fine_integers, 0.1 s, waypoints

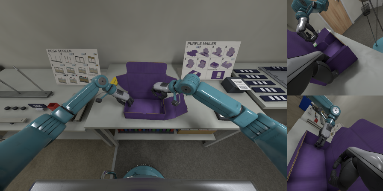R 524 -79 110, 14 10 -98, 61 77 17, 1, tips 16 31 107, 20 50 108, 7 46 60. L 514 122 30, 1 0 -100, 0 100 0, 6, tips 17 -52 118, 22 -72 125, 4 -75 124. Base. Head 0 50. Camera 152 0 559, 64 0 -77, 0 -100 0
52402,-7867,11009,9965,28620,2224,132,1605,3136,10727,1957,4954,10808,688,4583,6004,51434,12230,2961,-14,31285,-60,623,1682,-5222,11770,2173,-7214,12538,437,-7477,12410,0,0,0,10,8723

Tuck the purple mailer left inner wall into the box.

48581,-7064,14067,12024,29260,109,1863,1601,1816,10647,1737,6861,10830,688,4182,6811,51392,12325,2565,-52,31313,65,18,1938,-6784,10852,2065,-5210,11972,439,-7262,12373,-32,0,1,37,8727
